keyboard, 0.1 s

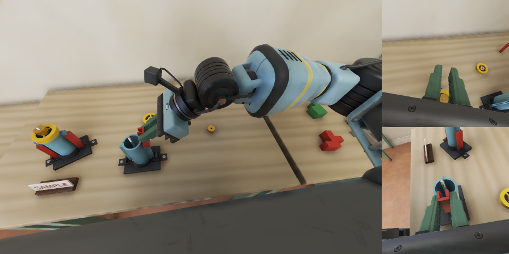R -115 298 199, -77 63 -10, -12 1 99, 16. L -418 189 234, 24 55 80, 96 0 -29, 13. Base. Head -8 54. Camera 446, 0 81 59, 100 0 0

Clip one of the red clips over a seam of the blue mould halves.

R> f8 s1 x16
